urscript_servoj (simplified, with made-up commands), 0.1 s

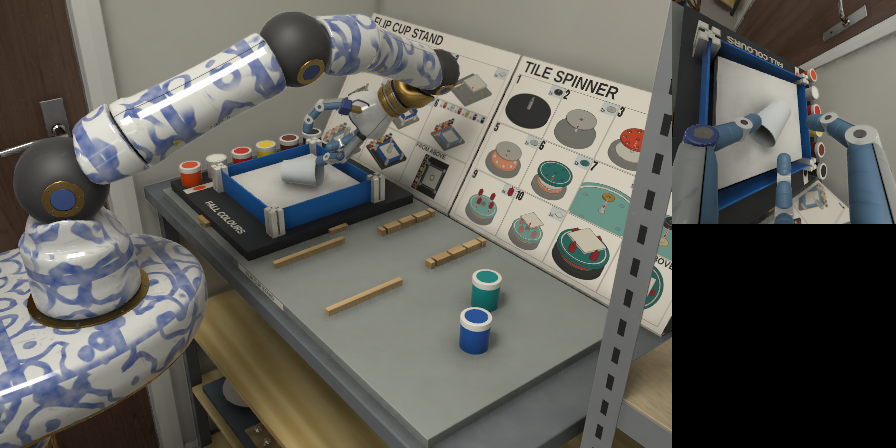R joints 14 63 31 58 17 95 -64, 540 154 146, -53 62 -58, 48 78 40, 57, tips 0 -37 146, 31 18 146, -31 18 146. Torso joints 571. Base. Camera -85 -847 644, 47 73 -49, 83 -56 -3
servoj([0.2486, 1.1015, 0.5397, 1.0111, 0.2968, 1.6626, -1.1208])
rq_move(153)
set_thumb([0.000, -0.037, 0.146])
set_index([0.031, 0.018, 0.146])
set_middle([-0.031, 0.018, 0.146])
set_torso([0.571])
set_base([0.000, 0.000, 0.0000])

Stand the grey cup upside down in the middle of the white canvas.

servoj([0.1845, 1.0464, 0.5143, 1.0141, 0.2105, 1.6594, -1.1253])
rq_move(151)
set_thumb([0.000, -0.037, 0.147])
set_index([0.033, 0.019, 0.147])
set_middle([-0.033, 0.019, 0.147])
set_base([0.000, 0.000, -0.0003])
